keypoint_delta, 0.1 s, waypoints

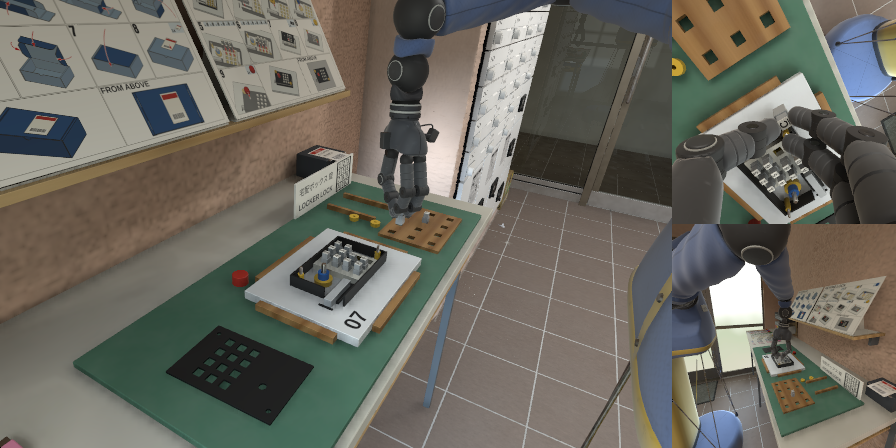R 151 380 822, 4 99 -14, 44 -14 -89, 4, tips 0 -15 176, 15 13 178, -15 9 177. Base. Camera 522, 3 46 89, 100 -6 0

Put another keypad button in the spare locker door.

R451514453497500496494501504t500501500i500498499m500501500 B500500501
